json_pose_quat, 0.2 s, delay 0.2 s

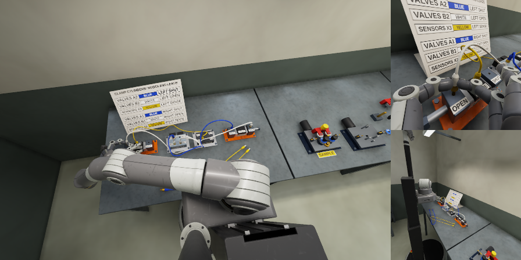R 441 507 91, 78 -52 -34, -53 -84 6, 6, tips 0 -17 158, 30 93 176, 0 12 160, -30 94 177. Base. Head -7 62. Camera 4 149 981, 47 -6 -88, -13 -99 0
{"arm": {"position": [0.441, 0.507, 0.091], "rotation": [0.185, 0.790, -0.210, 0.545], "gripper": 0.006, "thumb": [0.000, -0.017, 0.158], "index": [0.030, 0.093, 0.176], "middle": [0.000, 0.012, 0.160], "ring": [-0.030, 0.094, 0.177]}, "base": [0.000, 0.000, 0.000], "head": [-0.127, 1.082]}

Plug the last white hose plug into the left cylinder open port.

{"arm": {"position": [0.436, 0.511, 0.089], "rotation": [0.184, 0.791, -0.210, 0.545], "gripper": 0.000, "thumb": [0.000, -0.008, 0.153], "index": [0.030, 0.094, 0.177], "middle": [0.000, -0.002, 0.153], "ring": [-0.030, 0.095, 0.176]}, "head": [-0.130, 1.081]}
